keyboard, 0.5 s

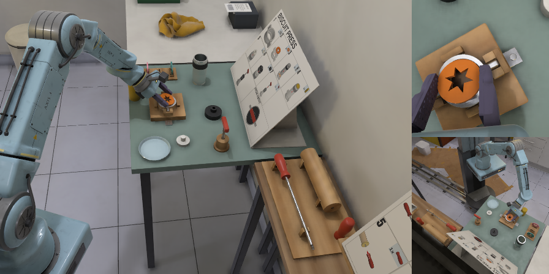R -70 838 915, 71 70 -12, -16 -1 -99, 49. Base. Camera 1690, 6 74 67, 100 -8 0

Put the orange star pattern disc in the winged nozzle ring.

> f1 z15
